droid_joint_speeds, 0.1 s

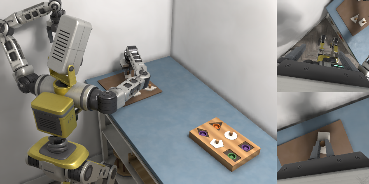R joints 82 13 -77 52 -100 72 -8, 636 -56 33, 26 27 -93, 71 -71 -1, 17. L joints 162 37 -112 98 -32 108 -121, 282 160 378, 0 0 -100, 0 -100 0, 110. Torso joints 294. Base. Camera -1077 -863 1214, 75 32 -58, 39 -92 -1

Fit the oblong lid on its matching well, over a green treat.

[0.18, 0.06, 0.04, 0.14, 0.06, 0.19, 0.08, 0.90, 0.01, 0.01, 0.00, 0.01, 0.00, 0.00, 0.01, 0.00, 0.001, 0.000, 0.000, 0.00]
